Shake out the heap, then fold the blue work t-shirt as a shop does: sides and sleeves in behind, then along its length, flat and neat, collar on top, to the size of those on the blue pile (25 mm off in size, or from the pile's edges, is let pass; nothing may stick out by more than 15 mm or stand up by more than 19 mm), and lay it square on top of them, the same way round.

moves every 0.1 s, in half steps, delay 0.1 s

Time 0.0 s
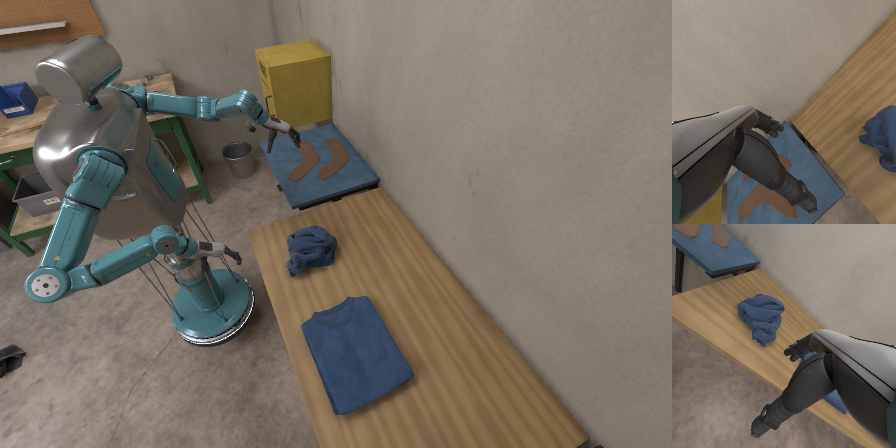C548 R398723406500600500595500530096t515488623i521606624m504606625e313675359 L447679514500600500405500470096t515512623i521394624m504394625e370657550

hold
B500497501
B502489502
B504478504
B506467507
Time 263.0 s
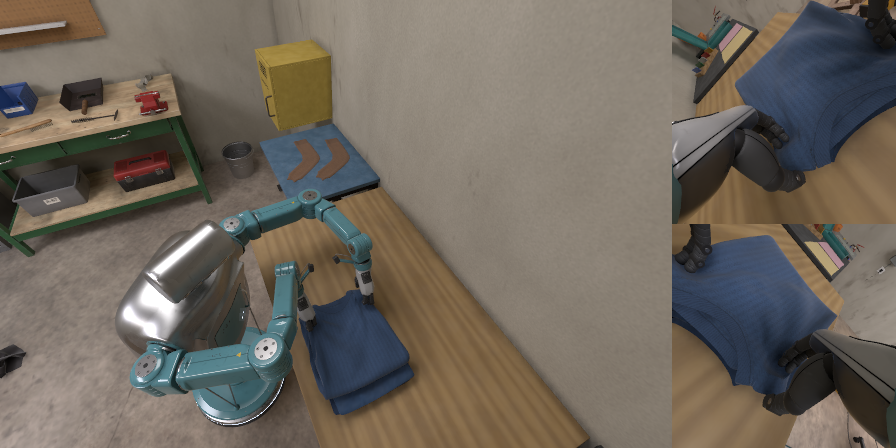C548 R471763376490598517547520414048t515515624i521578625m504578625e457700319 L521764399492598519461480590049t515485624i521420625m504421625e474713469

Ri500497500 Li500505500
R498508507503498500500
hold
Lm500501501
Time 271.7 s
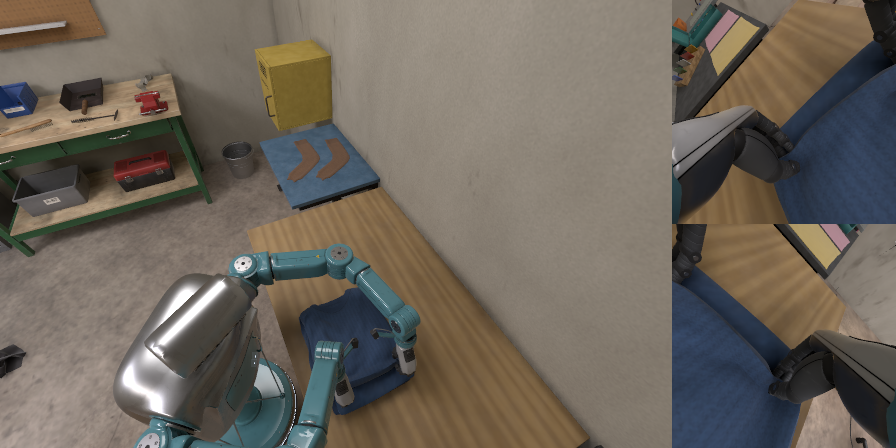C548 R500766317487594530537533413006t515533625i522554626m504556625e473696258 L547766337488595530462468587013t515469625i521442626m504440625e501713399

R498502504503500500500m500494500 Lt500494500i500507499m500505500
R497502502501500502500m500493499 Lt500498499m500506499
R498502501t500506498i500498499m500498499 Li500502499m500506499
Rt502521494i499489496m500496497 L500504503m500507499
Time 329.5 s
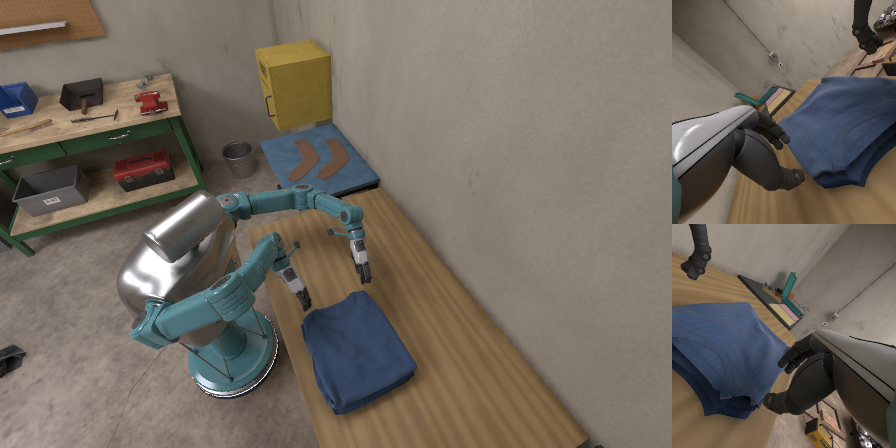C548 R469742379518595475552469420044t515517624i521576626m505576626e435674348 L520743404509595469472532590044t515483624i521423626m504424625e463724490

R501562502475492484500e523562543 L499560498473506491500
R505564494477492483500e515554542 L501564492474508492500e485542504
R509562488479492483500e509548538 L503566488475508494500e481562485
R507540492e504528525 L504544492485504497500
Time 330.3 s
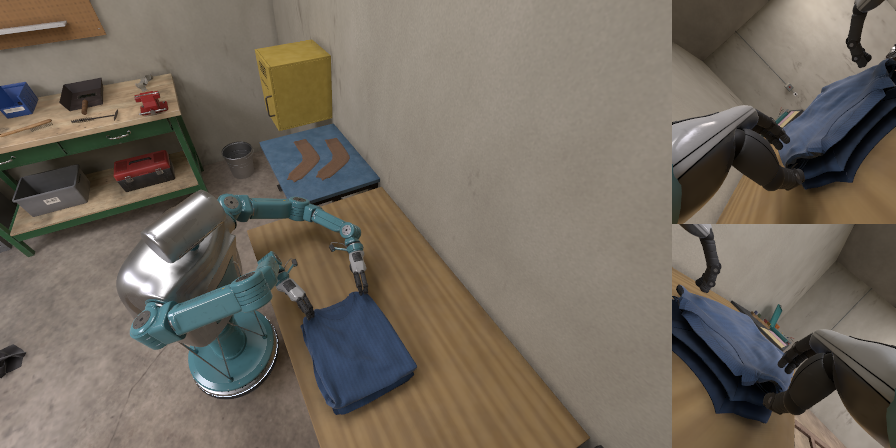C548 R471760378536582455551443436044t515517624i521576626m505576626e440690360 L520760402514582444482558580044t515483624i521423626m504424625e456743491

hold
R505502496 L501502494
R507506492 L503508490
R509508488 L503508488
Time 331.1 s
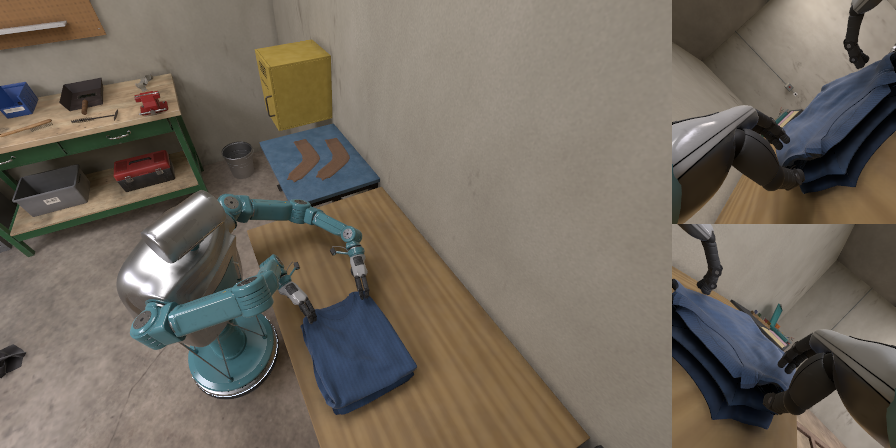C548 R474761375536582455551443435044t515517624i521576626m505576626e441692357 L521762397514582444482558580044t515483624i521423626m504424625e458744488

R507500487 L505500486
R509496488 L505496486
R509496488e502500486 L503494488
R506494488e502500483 L503494488
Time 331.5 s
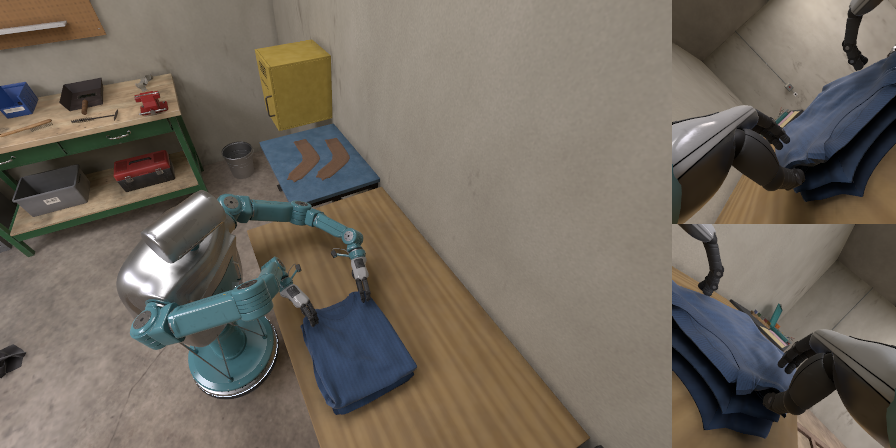C548 R475761372536582455551443436044t515517624i521576626m505576626e442692354 L522761395514582444482558580044t515483624i521423626m504424625e459743485

R507494490e502500486 L500494487
R509496488e502500486 L500494487
R510496487e502502486 L502496486
R509496488e502502486 L503496488
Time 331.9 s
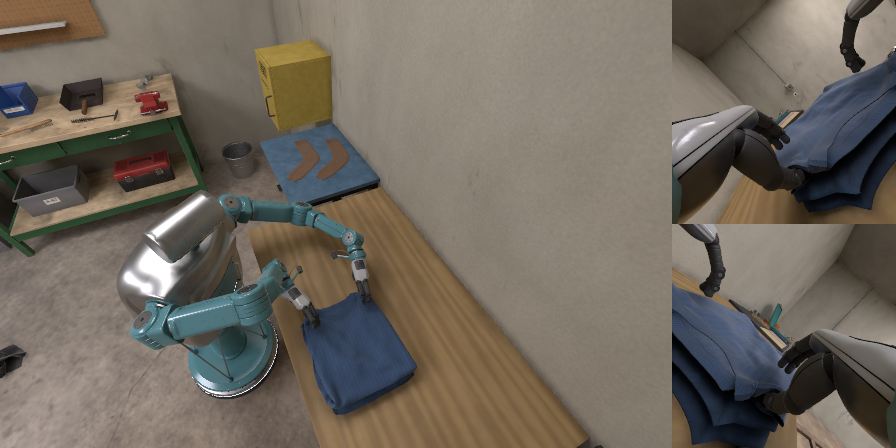C548 R477760370536582455551443435044t515517624i521576626m505576626e442692351 L522760392514582444482557580044t515483624i521423626m504424625e460743484

R509498488e502502486 L501498489
Re501502492 L502500493
L500500497
hold
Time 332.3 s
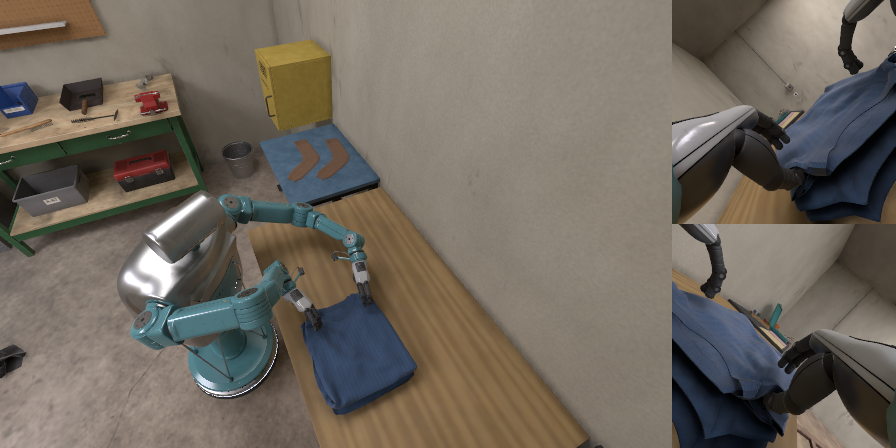C548 R478759368536582455551443435044t515517624i521576626m505576626e442692349 L523760390514582444482557580044t515483624i521423626m504424625e461743482

hold
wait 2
Rt500503500i500496500m500497500 Lt500497500i500504500m500503500
R498502501t500505500i500493500m500494500 L500502503t500495500i500506500m500505500
R497504502i500493500 L499504506i500506500
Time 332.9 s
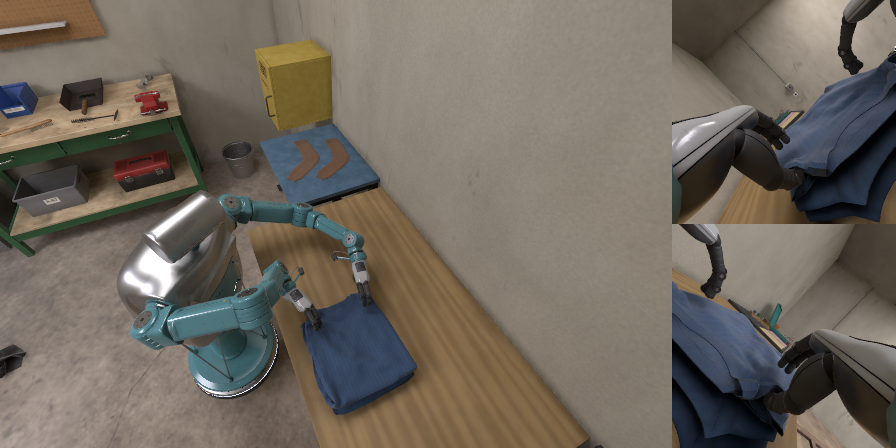C548 R478759368536582455551443436041t515518624i521574626m505575626e442692349 L523760390514582444482557580041t515482624i521425626m504425625e460743482

R496504505t500504500i500493500m500494500 L499504506t500496500i500506500m500505500
Rt500504500i500493500m500494500 L499502506t500496500i500506500m500505500
R497502502t500504500i500493500m500494500 Lt500496500i500506500m500505500
R497504502t500504500i500493500m500494500 L500502503t500496500i500506500m500505500
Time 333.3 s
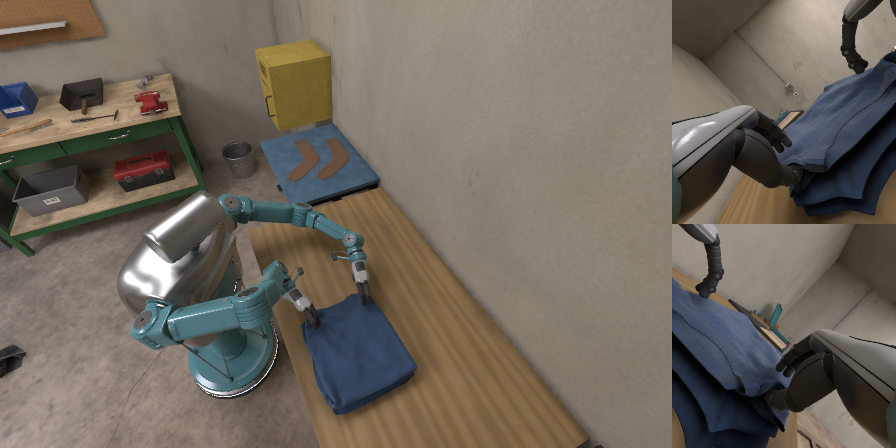C548 R478760369536582455551443436030t515523624i521566626m505568626e442693349 L522761391514582444482557580031t515477624i521432626m504431625e460743483

R496504505t500505500i500493499m500494499 L498502504t500496500i500506500m500505500
R498504504t500505500i500493499m500494499 L499504506t500496500i500506500m500505500
R497502502t500505500i500493500m500495500e497494510 L499502506t500495500i500506500m500505500
R497502502t500505500i500495500m499496500e497494510 L500504503t500495500i500506500m500505500
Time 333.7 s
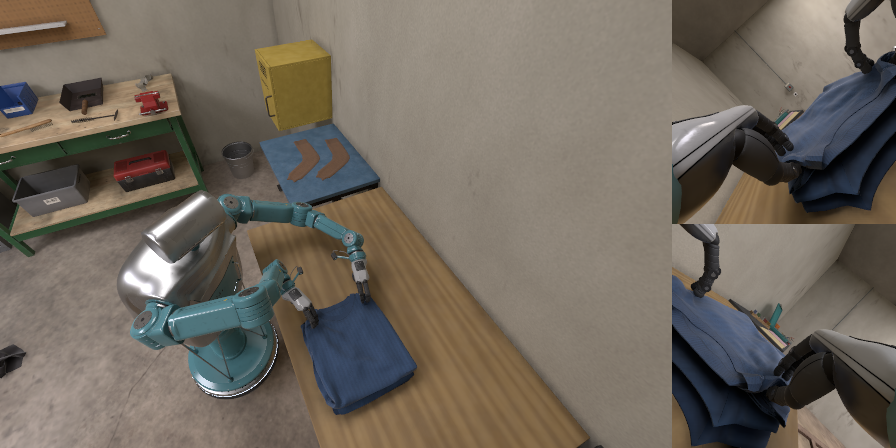C548 R477761370536582455551443436015t516529625i521557625m505560625e442693351 L522761392514582444482557580018t515472624i521440626m504438625e459744484

R498502504t499505500i500494500m499496500 L498502504t500495500i500507500m500505500
R498504504t499505500i500494499m500495500 L498504504t500495500i500507499m500505500
R498504504t500506500i500494499m500495500 L499504506t500495500i500507499m500505500
R495502504t500506500m500495500 Lt500495500i500506499m500505500
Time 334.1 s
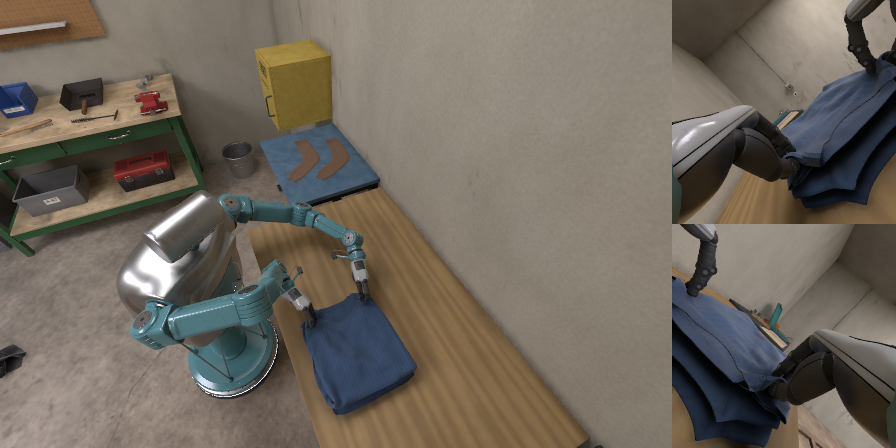C548 R476761370536582455551443436005t515533625i521551626m504555625e442693352 L522762393514582444482558580007t516467625i521447626m504443625e459744484

R497502502t500507500m500495500 L500502503t500494500m500505500
R498502501t500503499m500494500 L500502503t499494500m500505500
Rt501512496i499493497m500496498 Lt500497499i500501500m500506500
Rt503528489i498483492m501492495 Lt501489497i499506498m500503499
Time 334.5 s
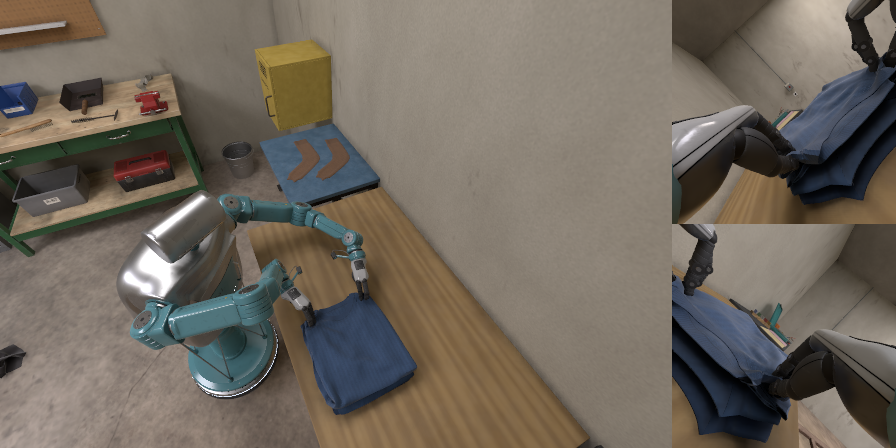C548 R476762371536582455551443436000t515534626i521549625m504550626e442693352 L522762394514582444482558580000t515465626i521451625m504449626e459744485

Rt505541480i496476487m502488492 Lt503473490i498516493m500507496
Rt506544477i496474485m502487492 Lt505461481i496525487m501511493
Rm502487492 Lt506457477i496528484m501512492
hold
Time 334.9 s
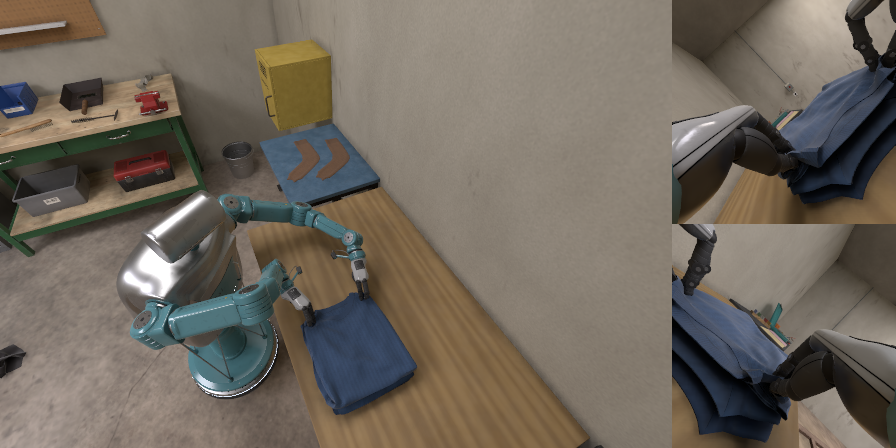C548 R476762371536582455551443436000t515536625i521549625m502548625e442693352 L522762394514582444482557580000t515463625i521451625m503452625e459744485

Lt506458477m502511493
hold
hold
R498500504 L500498503
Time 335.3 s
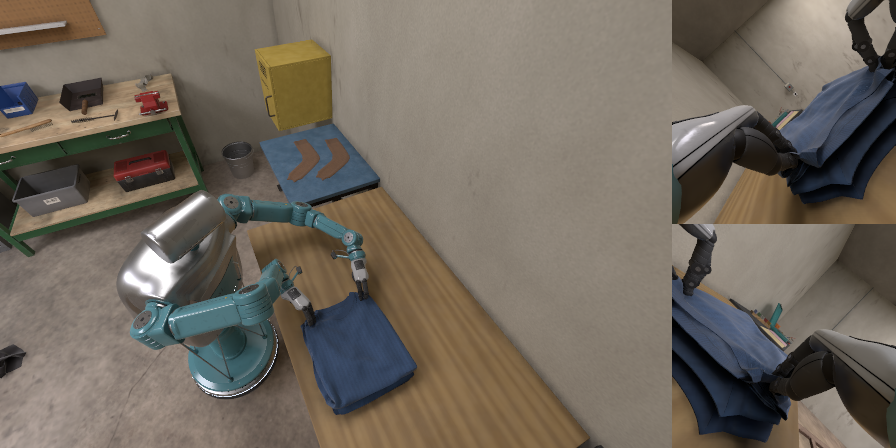C548 R476762371536582455551443436000t515537625i522549625m504549625e442693352 L522762394514582444482558580000t515462625i522452625m505452625e459744485

R496498505 L498498504
R496498505e497494510 L498498507
R496498505 L498498507
R498498507 L499498508
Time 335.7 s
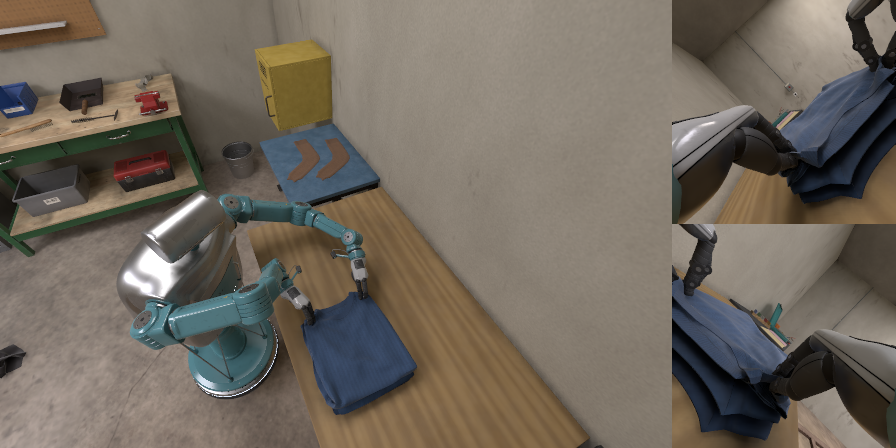C548 R475762372536582455551443436000t515537625i522549625m504549625e442693353 L522762395514582444482558580000t515462625i522451625m505452625e459744486

R496498508 L498500507
R496500508 L498500507
R496500505 L498500507
R496500505 L498500507
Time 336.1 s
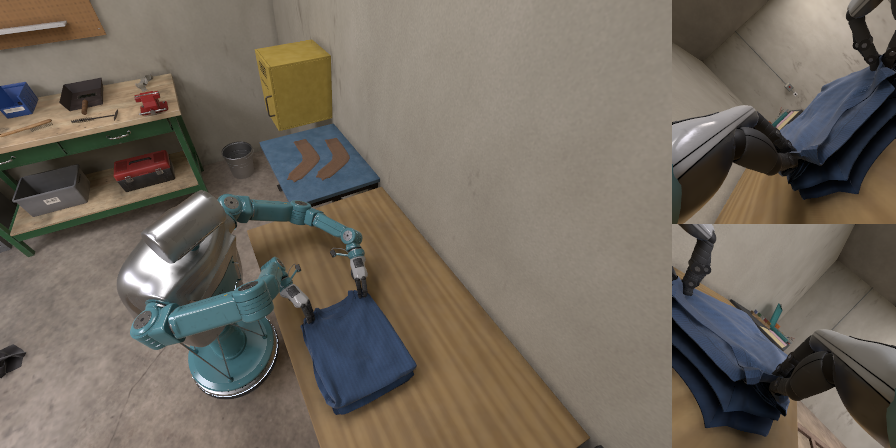C548 R474761373536582455551443436000t515537625i522549625m504549625e442693355 L521762396514582444482558580000t515462625i522451625m505452625e458744487

R496502505e497496512 L499500506
R498502507 L499502506
R498500507 L498502507
R496500508 L498502507
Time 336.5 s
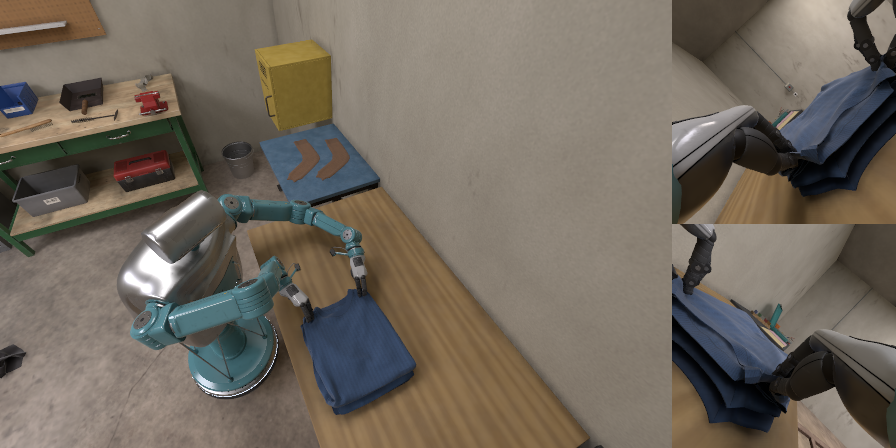C548 R474762374536582455551443436000t515537625i522549625m504549625e441692356 L521762398514582444482558580000t515462625i522451625m505452625e457745488

R495502506 L498502507
R496504505 L498502507
R498504504 L498502504
R500502503
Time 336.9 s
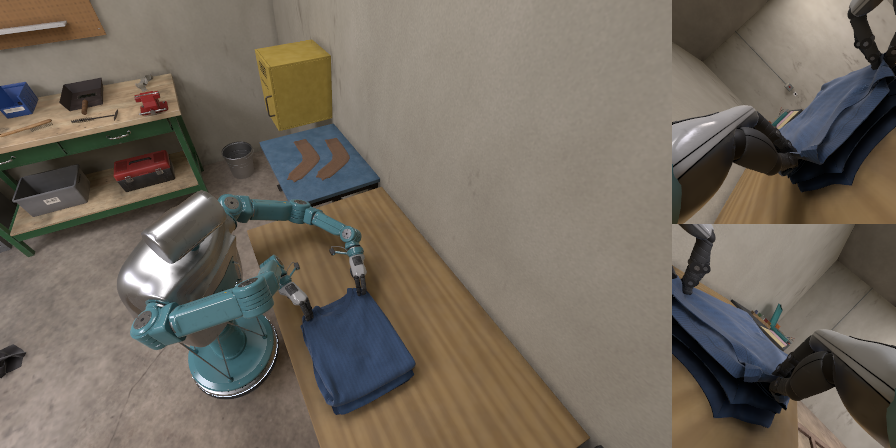C548 R473762375536582455551443436000t515537625i522549625m504549625e441693357 L520762399514582444482558580000t515462625i522451625m505452625e457745489

R500500503 L498500501
hold
hold
hold
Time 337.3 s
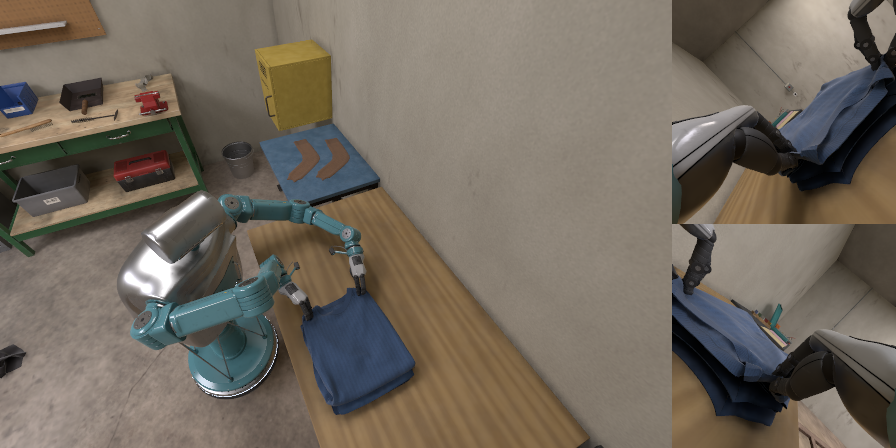C548 R473762376536582455551443436000t515537625i522549625m504549625e441693358 L520763399514582444482558580000t515462625i522451625m505452625e457745490

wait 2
R502500499t504537481i496477488m501491494 L502502499t505463481i496523488m500509494
R502500496t502516493i499499499m500506499 L502502496t502485493i498504497m499494499
R502502496t500490499i500519501m499517501 L501502494t500511499i500481501m498483500
R502502496t500480499i500526500m499521500 Lt500522500i500476501m497475501
R505500496t500475500i499525498m499518500 L500502497t501525500i499477499m498478500
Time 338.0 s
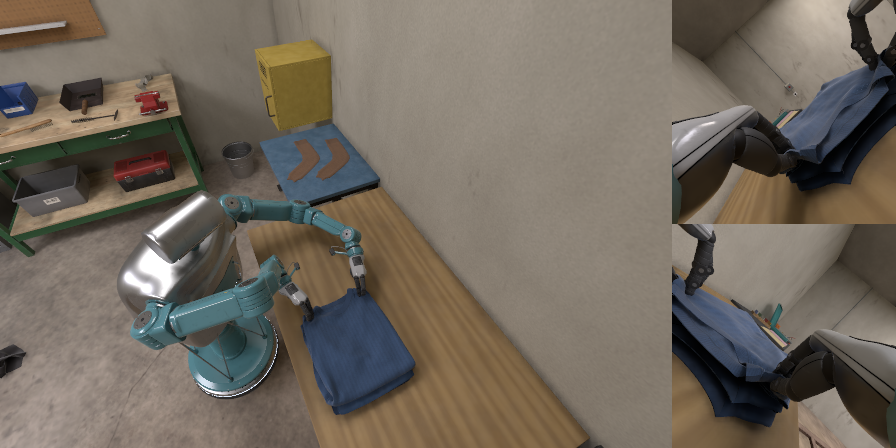C548 R473762375536582455551443436008t516536624i522558626m504560625e441693357 L520763399514582444482557580008t515464624i521443626m505440625e457745489

R505500496t500485500i499514499m500514500 L502500496t500515500i499485499m499487500
R502500496t500496500i499504500m500507500 L501500494t500504500i500494499m499496500
R502500496 L501500494
R502498496i500499500 L502500496
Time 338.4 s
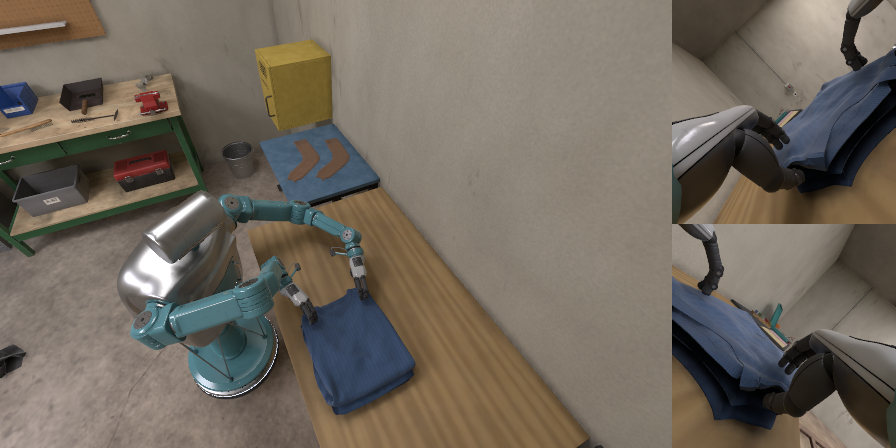C548 R474762375536582455551443436045t515516624i521577625m504576625e442693357 L520763398514582444482557580045t515484624i521423625m504423625e457745488

R503498498 L502500496
R503498498 L502500496
R503498498 L502498496
R502498496 L502498496
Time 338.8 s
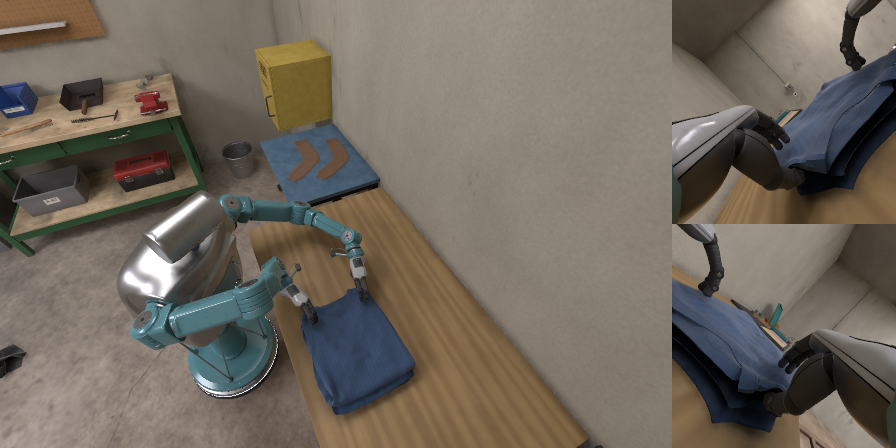C548 R475762374536582455551443435044t516517624i521576625m504576625e442693356 L521763397514582444482557580045t515483625i521423625m504424625e458745487

R502498496 L499498496
R504498495 L499498496
R505498496 L501496494
hold
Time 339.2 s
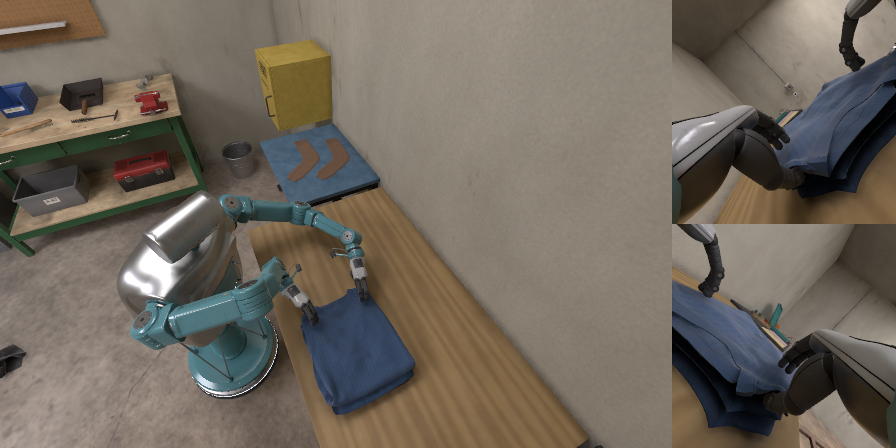C548 R475762373536582455551443436044t516517624i521576625m504576625e442692355 L521762396514582444482557580044t515483625i521423625m504424625e458745487

hold
hold
R483502523 L492502526e491494525
R467504546e491502547 L486502554
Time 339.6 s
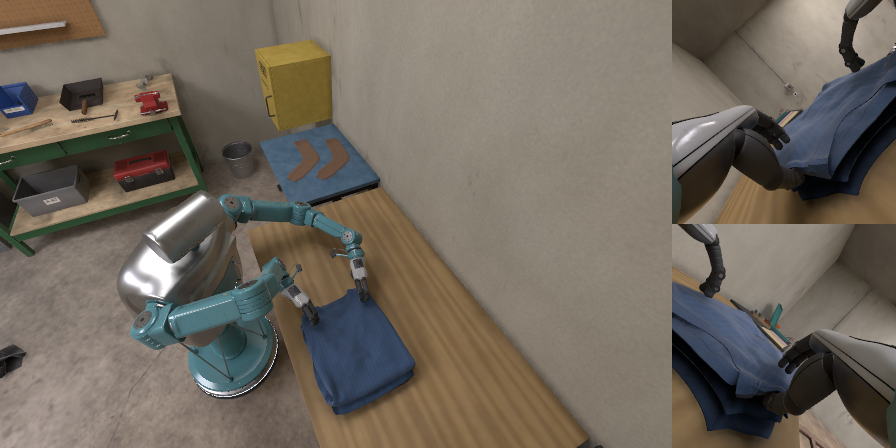C548 R475762373536582455551443435044t516517624i521576625m504576625e441693356 L521762396514582444482558580044t515483625i521423625m504424625e457744488

R461502558e485496562 L483500566
R470498543501500502500e485492547 L484496558501500502500
R485498519 L491496535
hold
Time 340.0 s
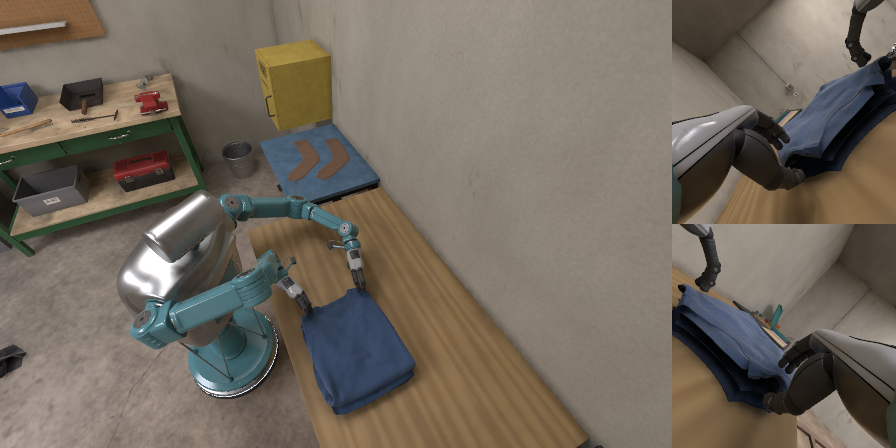C548 R469762383535582455551443436044t516517624i521576625m504576625e439692365 L518762407514582444481557580044t515483625i521423625m504424625e454744496

hold
hold
hold
R502470496506504505500 L502472496510498503500
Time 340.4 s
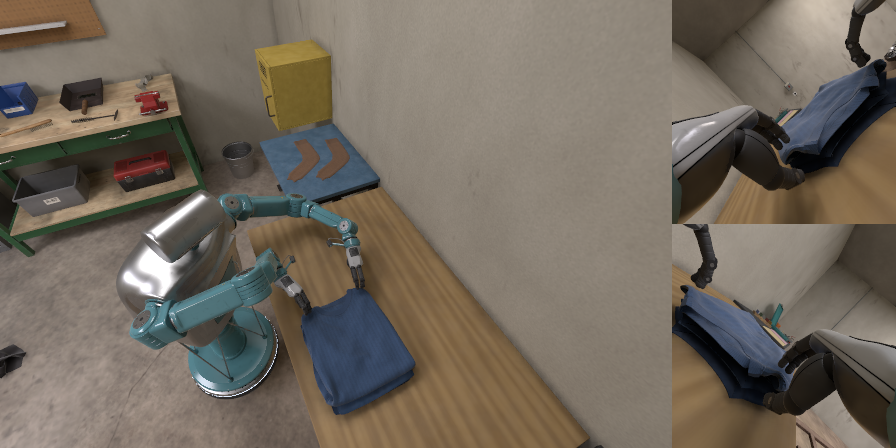C548 R468762383535583456551444435044t516517624i521576625m504576625e439692365 L518762409513582445481557580044t515483625i521423625m504424625e453743497

R504444489514506512500 L504444492519494505500
R505434486519508515500 L501432492525492506500
R504440492521508514500 L500438493526492508500
R503442498524508515500e499478440 L502442499527494509500
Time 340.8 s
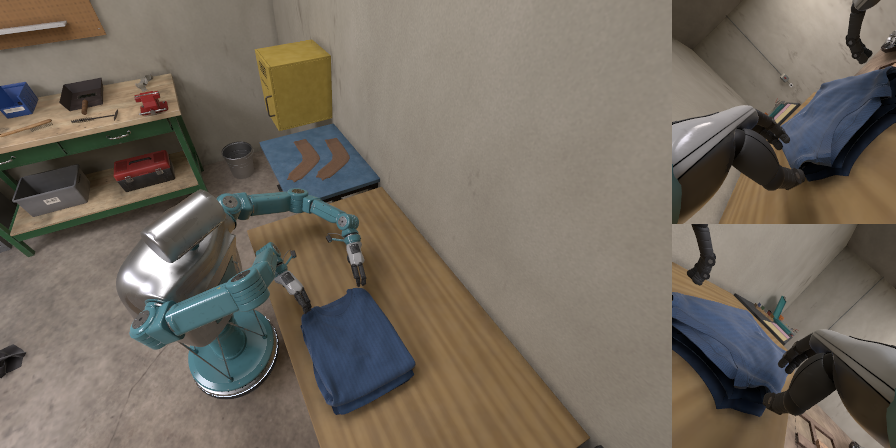C548 R468753382528588462552453429044t516517624i521576625m504576625e439685357 L518753408512588455477547585044t515483625i521423625m504424625e457735497

R500446500528506516500 L501446502529494511500
R497450502528508516500 L500448503531494511500
R493450510528508516500 L499450508531496511500
R489452516528508516500e487474470 L498452514531496511500
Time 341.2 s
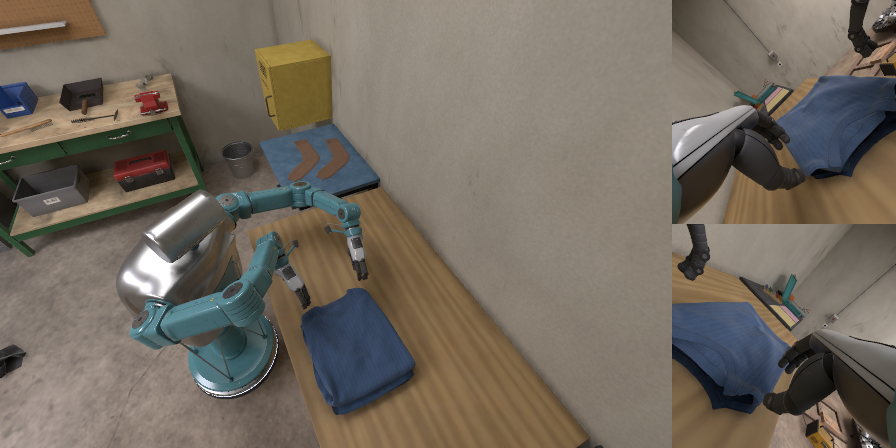C548 R468740383514597481552477418044t516517624i521576625m504576625e438680344 L518740409506597478470523592044t515483625i521423625m504424625e463719491

R487454520529506518500e485472474 L496454518531494511500
R484458525529508518500e484472482 L494454522533494510500
R480460530528508516500e483470491 L495456526533496510500
R477462535528508516500e478464497 L493462530531496511500
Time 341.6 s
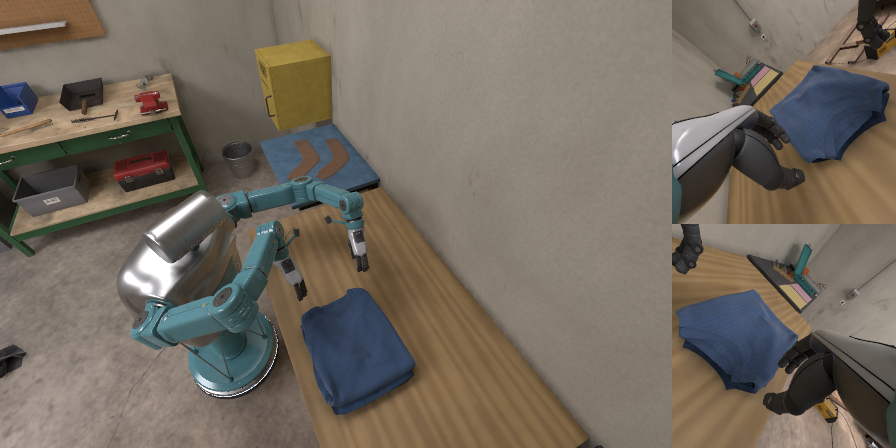C548 R465732387502600499550498413044t516517624i521576625m504576625e435675340 L517732413500600498466502594044t515483625i521423625m504424625e466710486

R475464540529506518500e474460500 L493466533531494511500
R473470544529508518500e474462502 L491470537531494511500
R473474544527508515500e482476503 L491472537530496510500
R482484529517504509500e492490499 L495484526520498507500
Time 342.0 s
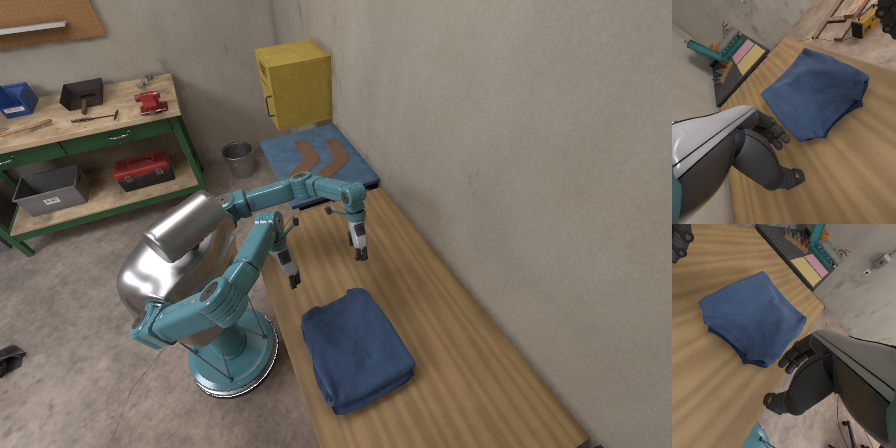C548 R458724398489597523542525413044t516517624i521576625m504576625e429666341 L515724422490597523463475589044t515483625i521423625m504424625e467698479

hold
hold
hold
hold
R500500500
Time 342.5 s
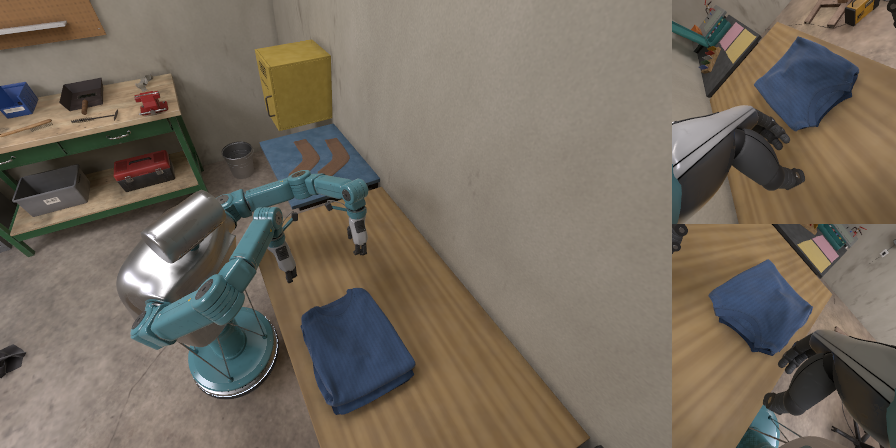C548 R457722400487595528541531414044t516517624i521576625m504576625e429666341 L514722425488595529463469588044t515483625i521423625m504424625e467697478

hold
L500502500
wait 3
B502497500
B507491500
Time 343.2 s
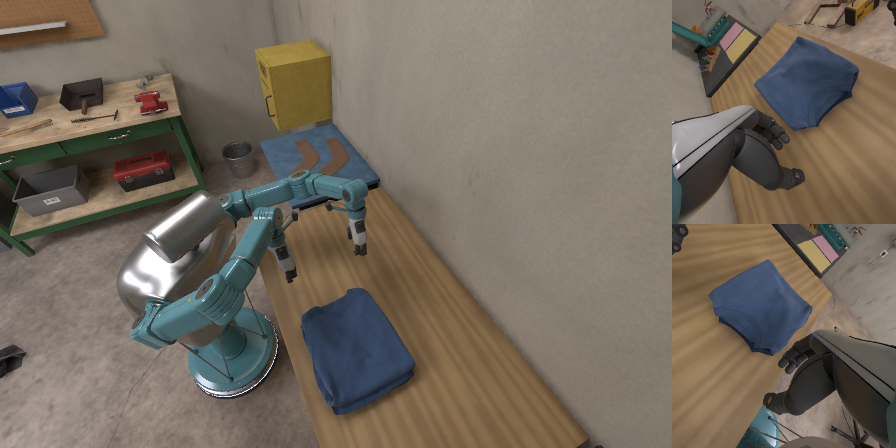C548 R457722400487595528541530414044t516517624i521576625m504576625e429666340 L514723425488595529463469588044t515483625i521423625m504424625e467697478

B513482500
B520473500
B525464500
B530457500
